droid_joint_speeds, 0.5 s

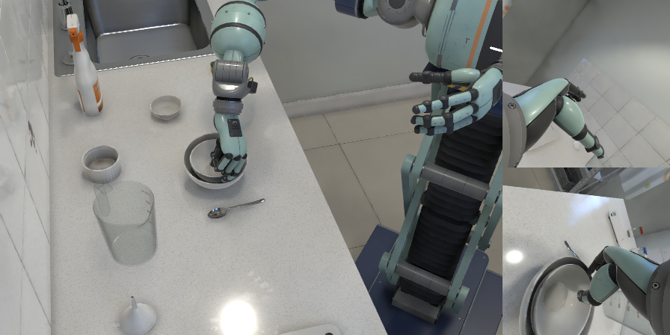R joints 34 89 -46 113 -97 45 135, 476 -455 71, 27 -38 -89, 50 84 -20, 17, tips 15 26 124, 15 73 124, 6 43 72, -10 40 66. L joints 62 13 -42 136 15 -88 119, 477 -59 438, 38 -91 -17, -92 -36 -14, 96, tips 15 12 123, 21 -106 124, 4 -106 125, -13 -107 122. Torso joints 466. Camera 1260 109 1018, -61 -37 -70, -52 86 -1

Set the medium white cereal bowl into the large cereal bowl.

[0.04, 0.04, 0.04, 0.02, 0.06, 0.06, -0.01, 0.83, 0.000, 0.000, 0.000, -0.001, -0.008, 0.003, 0.000, 0.000, 0.000, 0.000, 0.000, 0.000, 0.00, 0.00, 0.00, 0.00, 0.00, 0.00, 0.00, 0.00, 0.000, 0.000, 0.000, 0.000, 0.000, 0.000, 0.000, 0.000, 0.000, 0.000, 0.000, 0.000, 0.000]
